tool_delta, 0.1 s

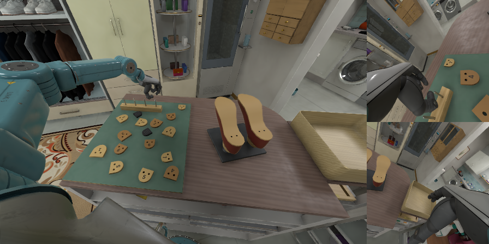R 500 109 71, 0 100 0, 45 0 89, 96, tips 15 -12 123, 21 106 124, 4 106 125. L -156 405 605, 0 100 0, -58 0 -81, 10, tips 18 -29 107, 18 -65 107, 6 -43 74. Base. Head 27 45. Camera 512, 0 70 71, 100 0 0

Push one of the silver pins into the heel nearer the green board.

R500500500 L501500502500500500501t500500500i500500499m500500500 E499500
